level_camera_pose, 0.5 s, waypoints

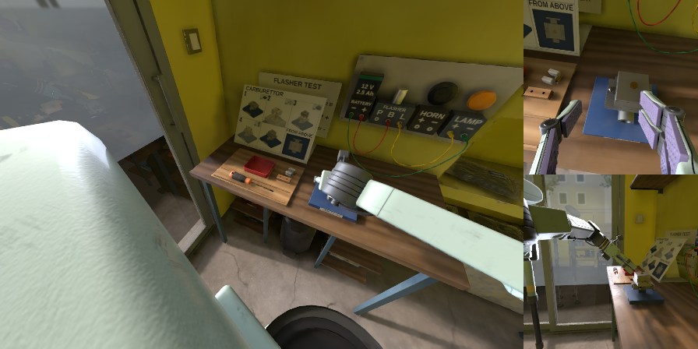R 231 414 393, 28 69 67, 94 -5 -34, 76. Base. Camera 1352, 0 69 72, 100 0 0
R558603348528569567594495466076 B500500500

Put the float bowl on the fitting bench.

R565603345535565568589500454076
